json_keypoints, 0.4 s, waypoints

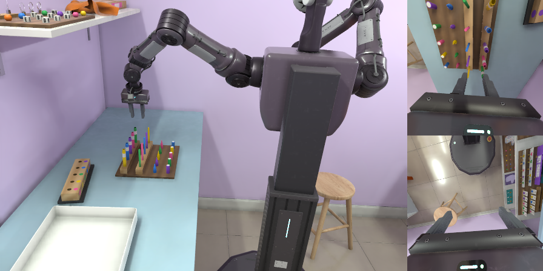R 375 -3 243, 0 0 -100, 0 100 0, 110. L 174 663 216, 24 2 -97, -8 100 0, 36. Base. Camera -1087 207 730, 90 11 -42, 14 -99 5
{"right": {"points": [375.4, -3.2, 362.9, 375.1, -68.4, 243.0, 375.1, 61.6, 242.8]}, "left": {"points": [144.8, 661.0, 332.0, 171.8, 690.8, 215.5, 176.4, 635.1, 215.7]}, "base": [0.0, 0.0, 0.000]}

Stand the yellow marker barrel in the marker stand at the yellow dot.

{"right": {"points": [375.3, -3.3, 362.8, 375.1, -68.4, 242.9, 375.1, 61.6, 242.8]}, "left": {"points": [7.4, 671.6, 305.2, 25.2, 708.0, 188.8, 45.3, 655.8, 189.0]}, "base": [0.1, -0.1, 0.000]}
